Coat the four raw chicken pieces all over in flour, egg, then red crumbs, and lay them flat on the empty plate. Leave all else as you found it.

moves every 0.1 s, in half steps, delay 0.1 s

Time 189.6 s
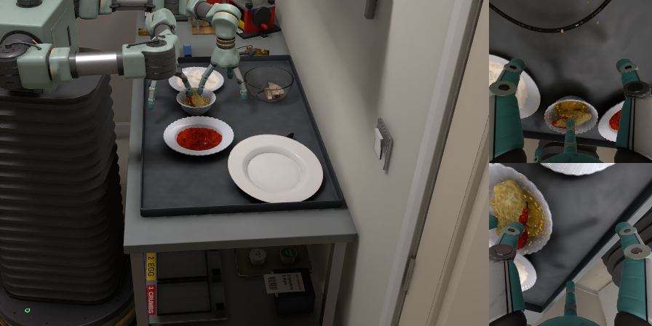C536 R443759698499600500401499488142t500417646i571541647m429541647e447693629 L492759711500600500576500434142t500583647i572459646m428458646e447708764

hold
Lm497498498
Rt500498500 Lm497498498
Lm497498498
hold
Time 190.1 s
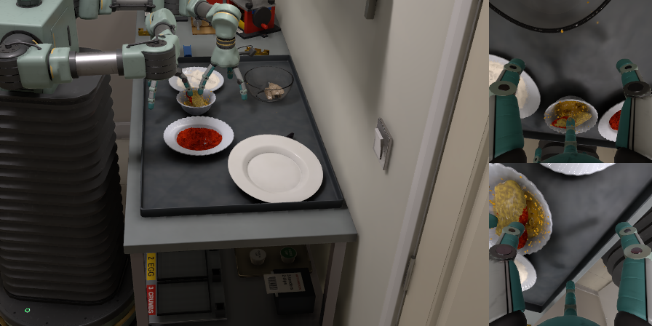C536 R443759698499600500401499488142t500417646i571541647m429541647e447693629 L492759711500600500576500434142t500583647i572459646m429459647e447708764

hold
hold
Rt500497498
Lm497498499
hold
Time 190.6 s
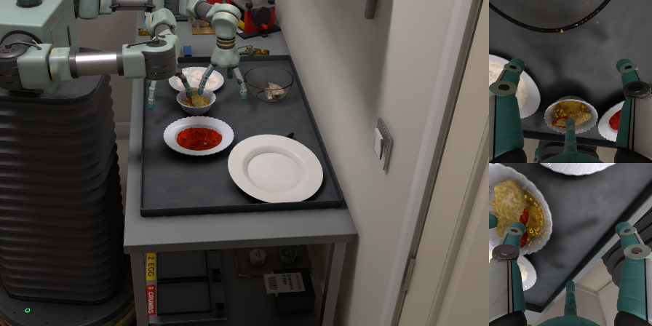C536 R443759698499600500401499488142t500418647i571541647m429541647e447693629 L492759711500600500576500434142t500583647i572459646m429459646e447708764

hold
hold
hold
hold
hold
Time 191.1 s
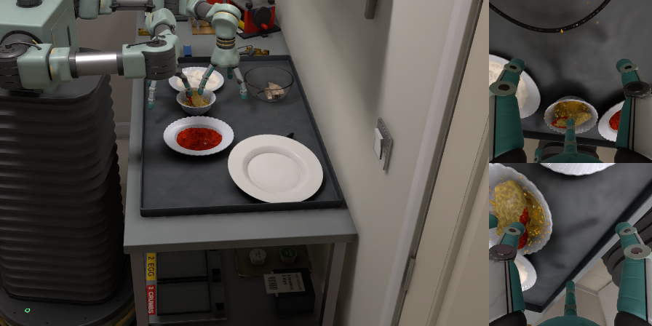C536 R443759698499600500401499488142t500418646i571541647m429541647e447693629 L492759711500600500576500434142t500583647i572459646m429459647e447708764

Lm497499498
hold
R497494499 L497494497
R500488500t500498499 L495488497
R500478500 L495478497
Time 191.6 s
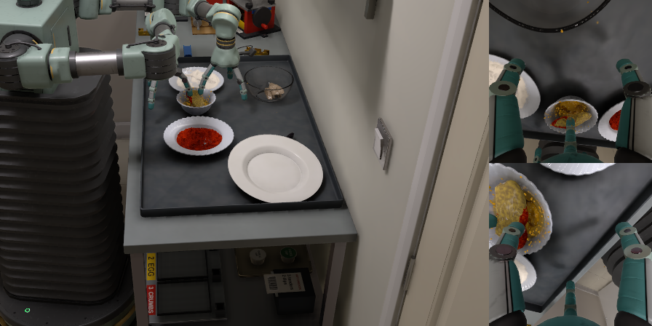C536 R443759698499600500401499488142t500418646i571541647m429541647e447693629 L492759711500600500576500434142t500583647i572459646m429459647e447708764

R500466500 L495464497m497498498
R501456496 L496456495
R500456487 L496456487
R499464473 L497464472m496497498
R500478449 L498478450
